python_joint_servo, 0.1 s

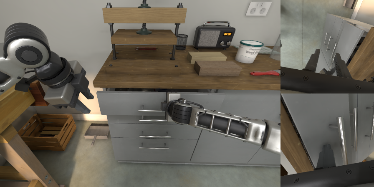R joints 64 33 -84 91 8 -56 -9, 629 -123 67, 87 5 -50, -50 1 -87, 0. L joints 67 45 -48 119 71 -101 -32, 450 160 211, 36 -18 -91, 93 -2 37, 38. Torso joints 342. Base. Head 0 35. Camera 128 0 472, 82 0 -57, 0 -100 0
right.servo_j([1.110, 0.568, -1.471, 1.582, 0.144, -0.978, -0.150])
right.gripper.move(0.000)
left.servo_j([1.164, 0.781, -0.834, 2.076, 1.243, -1.757, -0.553])
left.gripper.move(0.038)
torso.move(0.342)
base.move(0.000, 0.000, 0.000)
head.move(0.002, 0.612)

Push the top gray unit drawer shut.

right.servo_j([1.125, 0.534, -1.483, 1.494, 0.114, -0.920, -0.131])
left.servo_j([1.166, 0.781, -0.834, 2.074, 1.245, -1.758, -0.554])
torso.move(0.341)
